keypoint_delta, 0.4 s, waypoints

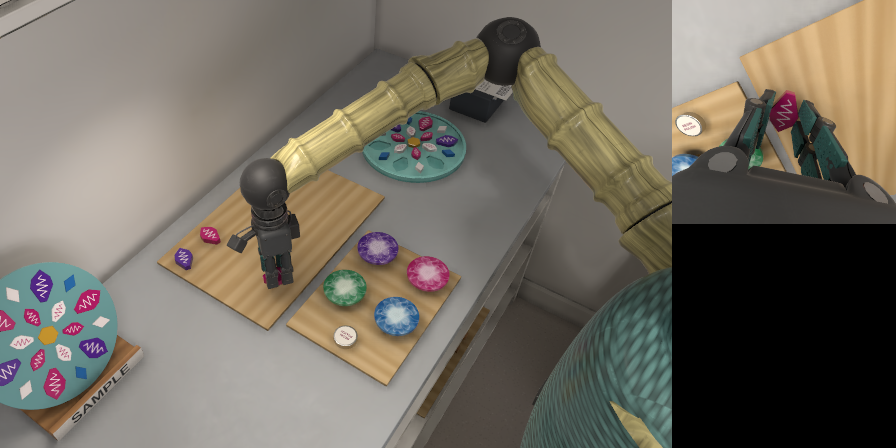R -115 946 746, 1 100 0, -31 1 95, 33. Base. Camera 1823, 0 74 68, 100 0 0

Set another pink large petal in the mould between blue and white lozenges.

R604474614482500505521500491 B500500500
